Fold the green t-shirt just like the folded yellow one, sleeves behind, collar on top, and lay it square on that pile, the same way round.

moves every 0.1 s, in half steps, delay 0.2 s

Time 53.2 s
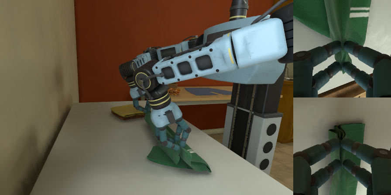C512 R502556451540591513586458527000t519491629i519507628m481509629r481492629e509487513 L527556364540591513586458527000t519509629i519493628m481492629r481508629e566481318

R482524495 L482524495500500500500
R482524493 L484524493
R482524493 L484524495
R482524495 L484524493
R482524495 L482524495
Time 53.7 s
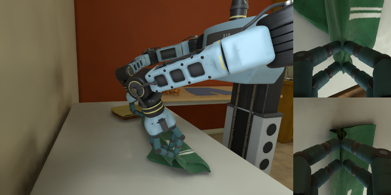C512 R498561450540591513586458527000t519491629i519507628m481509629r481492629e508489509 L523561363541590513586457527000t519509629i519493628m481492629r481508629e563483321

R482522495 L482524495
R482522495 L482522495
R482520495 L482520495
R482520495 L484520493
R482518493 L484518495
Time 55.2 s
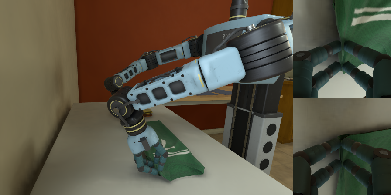C512 R487571446540591513587458527000t519491629i519507628m481509629r481492629e506494498 L512572359540591513586457527000t519509629i519493629m481492629r481508629e556490329

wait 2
Rt500521488i500469478m500467477r500532478 Lt500478487i500531477m500532476r500467476
Rt500510495i500483491m500481490r500518490 L502498500t500490495i500517491m500518490r500482490
R500498500502500498500t500497501i500503500m500501500r500498500 L500496500t500503501i500498501m500499500r500501500
R500496500t500490502i500513502m500511502r500489502 L500494498t500510502i500488503m500489502r500511502
R498494500t500487502i500515502m500513502r500486502 L500494498t500513502i500485503m500486502r500514502
R498492500i500513502m500512502 L500494498t500510502i500487502
R498492500t500493501i500509501m500508501r500491501 L498492500t500507501i500491501m500491501r500509501
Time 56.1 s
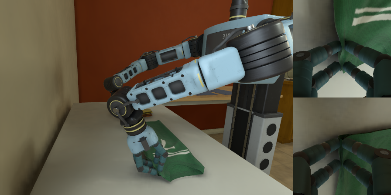C512 R487571446541590513586457527016t519483630i519515630m481515630r481485630e506494497 L512571359540591513586458527015t519517631i519485631m481485630r481515630e556490329

R498492498t500495500i500506500m500506500r500494500 L498492500t500505500i500494500m500494500r500506500
R496492498t500497500i500504500r500496500 L494492498
R492492496 L492494496
R488492497 L488492497
R486492495498500502500 L486492497
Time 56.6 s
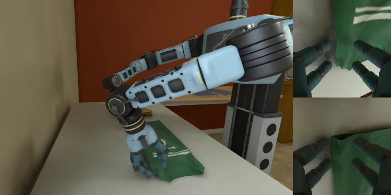C512 R486570446541590513586457527033t519475631i519524631m481524631r481476631e506494497 L511570359540591513586457527033t519525631i519476631m481475631r481525631e555489330

R484490495498500504500 L484490495498500504500
R482488495496500508500 L482488495496502508500
R482482495497500512500 L484482493495500512500
R486474497495500516500 L486474495495500516500e503474486
R492464498495500522500e497472530 L492462496493500520500
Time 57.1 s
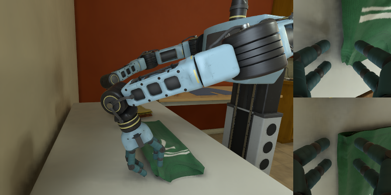C512 R482568445539591512587459527033t519475631i519525631m481525631r481475631e505493496 L507568357538592512587460527034t519525631i519475631m481475631r481525631e554488331

R498452500493500526500 L498452500491500524500
R504444502491500528500 L504444502491500528500
R508440502489500531500 L510440502492500532500
R514440503489500531500 L514440503492500532500
R516446503489500529500 L516446505491500528500
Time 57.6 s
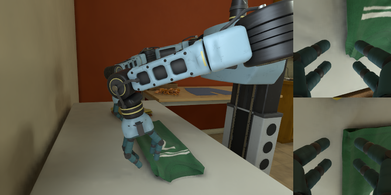C512 R480560444522597508593476529034t519475631i519525631m481525631r481475631e506486505 L505560357523597506593476529034t519525631i519475631m481475631r481525631e560480323

R514462503493500520500 L512462505495500518500
L508480504496500510500
R502494502
hold
hold
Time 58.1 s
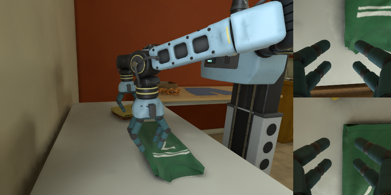C512 R482551445506600502595493530034t519475631i519525631m481525631r481475631e508483513 L507551358506600502595493530034t519525631i519475631m481475631r481525631e566475317

hold
R522498493500508500500t500493500i500507500m500507500r500493500 L499500514502508500500t500507500i500493500m500493500r500507500
R541500484498516502500 L495500526502516500500
R561502475498524502500 L490502541504524500500
R569504471498528502500 L488502547504528500500
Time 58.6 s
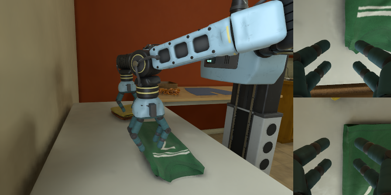C512 R483551444507600502596493528039t519472631i519527631m481528631r481472631e508483513 L507552358507600502596493528039t519528631i519473631m481472631r481528631e565476318

R577504468498532502500 L488502553504532500500
R580504466496534502500e498506490 L489504557504534500500
R582504464496538504500 L489504559504538500500
R582504462496540504500 L489506559506540500500
R582506460496542502500 L491506561506542500500
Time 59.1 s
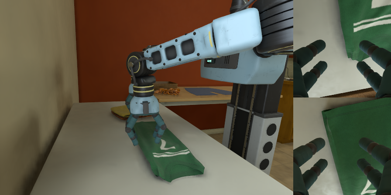C512 R499552437504600499600496504047t519468631i519532631m481532631r481468631e508484512 L504552370508600503600492504047t519532631i519469631m481468631r481532631e559477324

R582506460496544502500 L491506559506544500500e468508538
R580508460496546502500 L491508559506546500500e470504537
R576508460494548504500 L493508556506546500500
R570512461494548504500 L495510554506546500500
R566512461494550504500 L496510552506548500500
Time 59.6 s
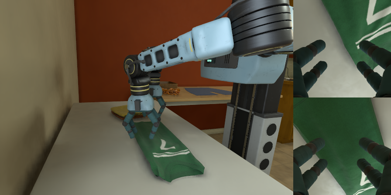C512 R514554429501600496597498476047t519468631i519532631m481532631r481468631e507488506 L501554381510599504596491475047t519532631i519469631m481468631r481532631e552479331

R560512463496550504500 L496512550506548500500
R554512463496550504500 L498512546508548500500
R548512466496548504500 L500514542508548500500
R543514468496548504500 L502514538508548500500
R535514470494548504500e504524456 L504514534506548502500
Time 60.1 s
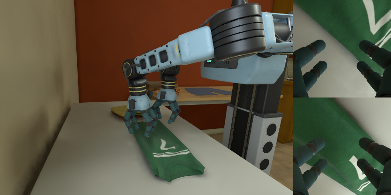C512 R527556421495600494583501444047t519468631i519532631m481532631r481468631e506495496 L500556391512599505582493443047t519532631i519469631m481468631r481532631e547482339

R529516473494546504500 L506514532506546502500
R521516473494544504500 L507516528506544500500e489508525
R517516475496542504500 L507516524506542500500
R511514477496540504500 L509514520504540500500
R507514480496538504500 L509514516504538500500
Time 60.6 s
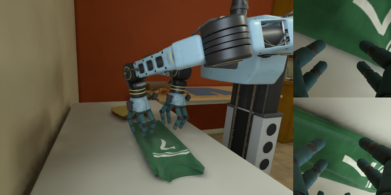C512 R533560415490599493559501419047t519468631i519532631m481532631r481468631e507500487 L501560398514599505559496419047t519532631i519469631m481468631r481532631e545484344

R503512482496536504500 L511512514504534500500
R501512484498534504500 L511512512504532500500
R497512488498530504500 L510512510504528500500
R498510490498524502500 L508510508504526500500
R498506494498516502500 L506506504
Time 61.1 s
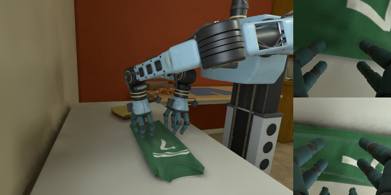C512 R533563411486599495536500407047t519468631i519532631m481532631r481468631e509504482 L502563401516599504536498407047t519532631i519469631m481468631r481532631e545486346

hold
hold
R502500500
hold
hold
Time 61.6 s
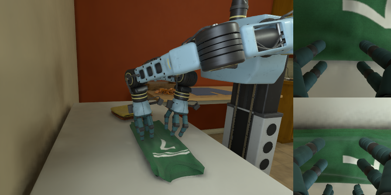C512 R533564410484599496527500404047t519468631i519532631m481532631r481468631e510505482 L503564402516599504527500404047t519532631i519469631m481468631r481532631e545487346

R498510500 L504508502500502502500
R494520498 L506518504
R494528498 L508526504
R494528498 L506528502
R498526500 L506526502
R500520500 L504522502
R500514500 L504514500
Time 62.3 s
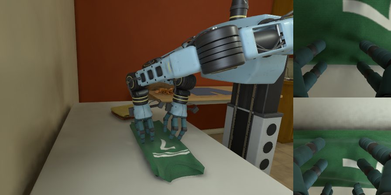C512 R531568410484599496527500404047t519468631i519532631m481532631r481468631e511507482 L504568402516599504526500403047t519532631i519469631m481468631r481532631e545489347

R500508500 L502510500
R502506500
L502502500
hold
hold
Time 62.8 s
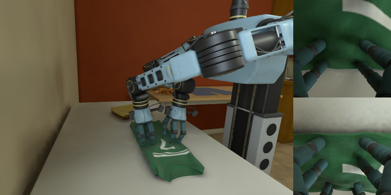C512 R531571410484599496527500404047t519468631i519532631m481532631r481468631e511508482 L504571402516599504526500403047t519532631i519469631m481468631r481532631e545490347

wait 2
R500500500 L502502500
R500502500
R500506500 L502506502
R500508500 L502506502
R500508500
Ri500501501 L502502500r500501500
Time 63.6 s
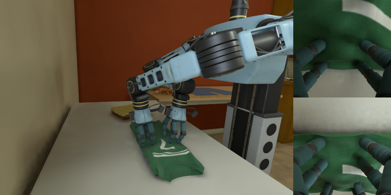C512 R531572409484599496527500404047t519468631i519532631m481532631r481468631e511508482 L504571402516599504526500403047t519532631i519469631m481468631r481532631e545491348

L502504500
hold
L502504500
Rt500502501i500499501m500498500r500502500 L502506500t500498500i500502500m500502501r500498501
R500504502t500505500i500492499m500491499r500509499 Lt500494499i500509498m500509499r500491499
Rt500514497i500479495m500479495r500521495 Lt500486497i500521494m500520495r500480495
Rt500521494i500469490m500470490r500530490 Lt500481495i500529491m500529491r500471491
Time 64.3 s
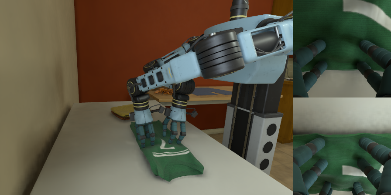C512 R531572409485599495527500404045t519469631i519531631m481530631r481470631e511508482 L504572402515599504526500403043t519530631i519470631m481469631r481531631e545491348

Rt500516496i500477493m500479493r500521493 Lt500487497i500519494m500521494r500479494
R502504500t500508499i500489498m500491498r500509498 Lt500493499i500508498m500509498r500490498
Rt500502502i500500502m500499502r500500502 L504500500t500499501i500499502m500500502r500500502
Rt500499502i500504503m500502503r500497503 L504502500t500501502i500496504m500497503r500502503
R502504500t500499502i500505503m500503503r500497503 L504506500i500495504m500496503r500504503
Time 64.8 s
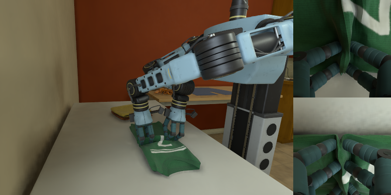C512 R531572409484599496527500404005t518486627i519508626m481510626r481491626e511508482 L504573402516599504526500403006t519514628i519492625m481490626r481510626e545491348

Rm500503502r500497502 Lt500501502
Rt500498502i500504502m500503502r500497502 Lt500501501m500496502r500505502
Ri500504502m500503501 Li500498501r500505503
Rr500498501
Rt500497501i500505502m500503501r500497501 Lt500501501i500497501m500495503r500506503
Rt500494501i500508502m500506501r500493501 L502506500t500505501i500494501m500491503r500509503
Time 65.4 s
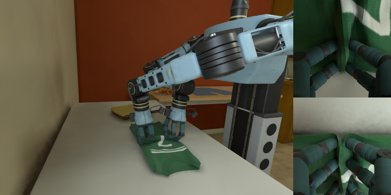C512 R531572409484599496527500404010t518486629i519512629m481514630r481486630e511508482 L505573402515599504526500403013t518516630i519486630m481489628r481511628e545491348

Rt500490501i500512502m500509501r500490501 Lt500508501i500490501m500488503r500513503
Rt500490502i500512502m500509501r500491501 L502506500i500491501m500487503r500513503
Rt501490502i500513502 Lt500506500m500486502r500514503
R500506502t501492502i500512502 L502506500t500504500m500487502r500514503
Rt501492502i500511502 Lt500504500i500498500m500487502r500514503
R500506502t500496502i500506502m500498500r500501500 L502506500t500499500i500501500m500493502r500509503
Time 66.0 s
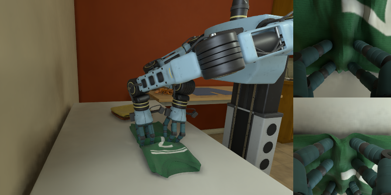C512 R531572409484599496527500404025t518479630i519520630m481523631r481477631e511508482 L505572402515599504526500403031t518524631i519477631m481481630r481518629e545491348

Rt500503500i500495499m500492498r500507498 Lt500495499i500509498m500506500r500496500
Rt500511497i500482495m500481494r500518494 L502506498t500484495i500523492m500522493r500480493
R500506502t500517494i500472490m500473489r500527489 Lt500477491i500534483m500535484r500467484
Rt500516495r500522491 Lt500479491i500529484m500532484r500469484
Rt500512496i500483493m500484492r500516493 Lt500487496i500517492m500520491r500480491
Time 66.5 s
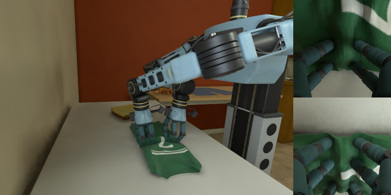C512 R531572410484599496527500404009t519486628i519511627m481510627r481490627e511508482 L504573402515599504526500403003t518513627i519493626m481491626r481509626e545491348

R502502500t500505499i500493498m500490496r500509497 L504500500t500493499i500510497m500512496r500487496
R502504500t500502501i500497500m500494499r500505500 L504504500t500497501i500505500m500507499r500493499
Rt500500501i500500501m500497500r500502501 Lt500499501i500502500m500504500r500496500
Rt500499502i500502502m500500501r500500502 Lt500500501i500500501m500502501r500498501
R500506500t500499501r500499500 Li500499501m500501501r500499501
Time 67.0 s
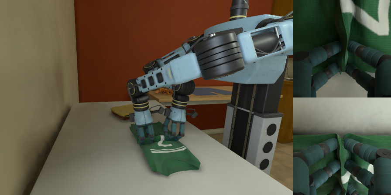C512 R531572410484599496527500404005t519488628i519509628m481510628r481490628e511508482 L504573402515599504526500403004t518513629i519493628m481490628r481509628e545491348

Ri500502501m500500501r500499500 Li500499501m500500501r500500501
Rt500498502i500505503m500504502r500496502 Lt500501501i500494502m500495502r500505502
Rt500499501i500500501m500499500r500502500 Li500493502r500506502
Rt500504499i500493498m500491496r500510497 Lt500502502i500493502m500494503r500507503
R500506500t500508497i500487494m500484493r500516493 Li500497501m500494503r500507503
Ri500488495m500486494r500513494 L502506500t500499501i500501501m500495503r500505503
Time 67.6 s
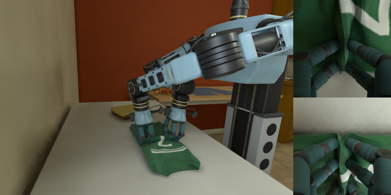C512 R531572409484599496527500404006t518488629i519510629m481512630r481488630e511508482 L505573402515599504526500403011t518514631i519487630m481489629r481510629e545491348

Rt500514494i500479489m500477488r500522488 Lt500493498i500510497m500505499r500495499
Rt500519490i500472482m500470481r500529481 Lt500484492i500523489m500519491r500481491
Lt500479489i500530483m500527485r500473485
Rt500519490i500472482m500470480r500530480 Lt500485492i500523487m500523488r500477488
Rt500523487i500467476m500465474r500535474 Lt500478487i500533477m500533477r500467477
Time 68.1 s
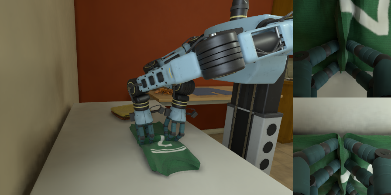C512 R531572409484599496527500404003t519489629i519508628m481510629r481491629e511508482 L504572402515599504526500403001t518509629i519492629m481491629r481509629e545491348

Rt500524486i500466475m500464473 Lt500475485i500535474m500536474r500464474
Li500536473m500536473r500464473
Rr500535473
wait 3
R502500500 L502498498500500498500
R504494498498502502500 L502490494502498496500
R504486494 L504482490
R506480490 L505476488
R507476486500500502500 L507474486500500498500
R509476484 L507474484
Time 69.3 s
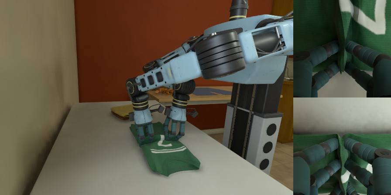C512 R531571409484599495526499403003t519489629i519508628m481510629r481491629e511508481 L505570401517598505527500404001t518509629i519492629m481492629r481509629e546490346

R507474482 L507474482
R507474478 L507474480500500498500
R507472478 L507472478
R509472476500500502500 L509472478
R509470476 L509470476
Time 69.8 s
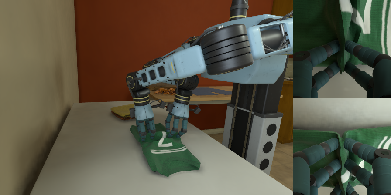C512 R532565405483598495526500403003t519489629i519508628m481510629r481491629e511507477 L506565397518598505527500404001t518509629i519492629m481492629r481509629e547488342

R509470476 L511470475
R509468474 L509468474
R509468474 L509468474
R509466474 L509466474
R511466473 L511466471
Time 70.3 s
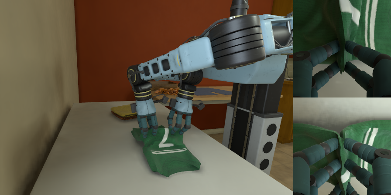C512 R534559399482598495526500403003t519489629i519508628m481510629r481491629e511505471 L507559392518598505527500404001t518509629i519492629m481492629r481509629e549484336

R511464473 L511464473
R509464474 L509462474
R509462474 L509462474
R509460474 L509460474e513476479
R509460474 L509462474500500498500e515476479
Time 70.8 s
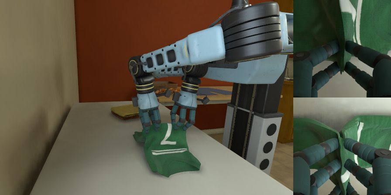C512 R536552393482598495526500403003t519489629i519508628m481510629r481491629e512503464 L509551386518598505527500404001t518509629i519492629m481492629r481509629e553481331

R509460476 L509460476
R509460478e497466472 L509460478
R507460480e493458474 L509460480
R507460482e493456474 L507460482
R507458482e495458478 L505458484
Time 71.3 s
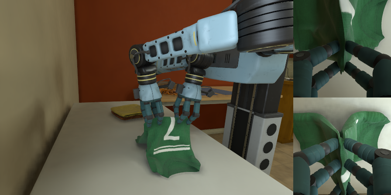C512 R537543388482598495526500404003t519489629i519508628m481510629r481491629e512497458 L511543380518598505527500404001t518509629i519492629m481492629r481509629e556476326

R507458484e495454480 L505458486
R507458486e495458484 L505458486
R505458488e497464486 L505458486
R506460490e497464488 L505458488
R504460492e497456488 L506458492
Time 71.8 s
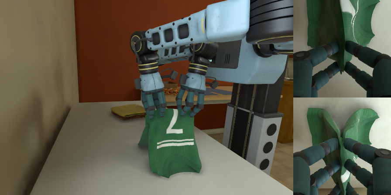C512 R538535384482598495526500404003t519489629i519508628m481510629r481491629e512489453 L511535377518598505527500404001t518509629i519492629m481492629r481509629e559473324

R504460494e498458490 L504460494
R504462496e496462496 L504462496
R502464498e498468496 L502464498
R502466498e496466500 L502466500
R502466500e500466496 L502466500
